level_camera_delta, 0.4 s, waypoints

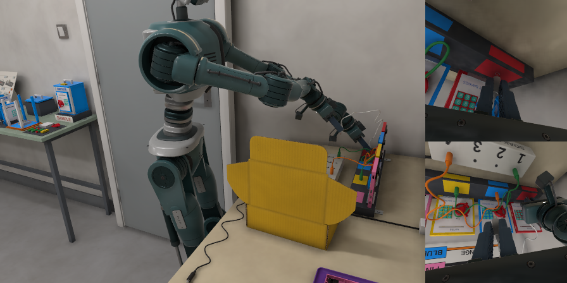R 446 476 1239, 64 77 1, -2 1 100, 11. L 613 617 1357, 64 77 -5, 7 1 100, 10. Base. Camera 676, -2 38 93, 100 6 0

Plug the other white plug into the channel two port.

R500500500500500500489 L498512501500500500490 B500500500
